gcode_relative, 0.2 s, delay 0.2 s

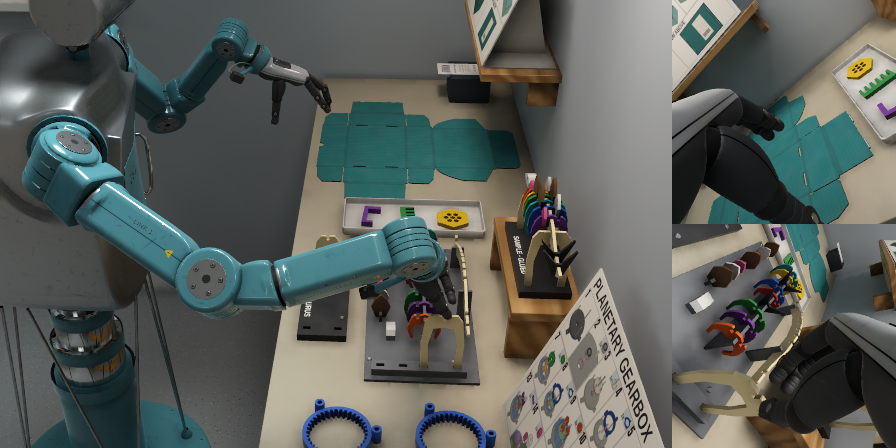R 653 -347 148, 42 -6 -91, 16 99 0, 18, tips 15 30 125, 21 63 125, 4 63 126. L 471 307 187, 21 0 -98, -98 0 -21, 96, tips 15 12 123, 21 -106 124, 4 -106 125. Base. Camera 360 -1424 1013, 9 84 -54, 99 -11 0

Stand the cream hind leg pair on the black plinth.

T1 G91 G1 X0.0 Y0.0 Z0.0 A0.0 B0.0 C0.0 S17.5
